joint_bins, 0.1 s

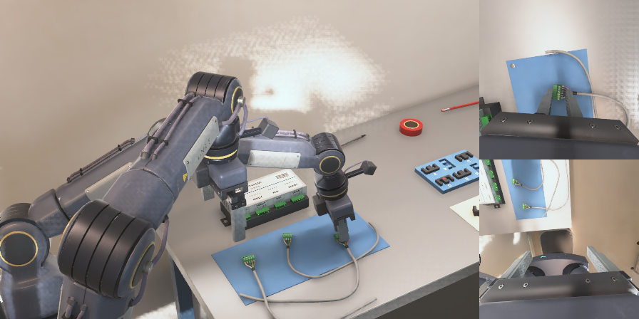R joints -32 15 10 83 -18 95 42, 372 -63 1167, 0 0 -100, 0 -100 0, 110. L joints -12 71 1 36 -22 67 5, 707 66 878, 19 -4 -98, -23 -97 0, 25. Torso joints 489. Camera 44 -860 1892, 34 74 -58, 89 -45 -5

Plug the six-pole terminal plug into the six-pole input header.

128 128 128 128 128 128 128 255 128 128 128 127 128 128 128 57 128
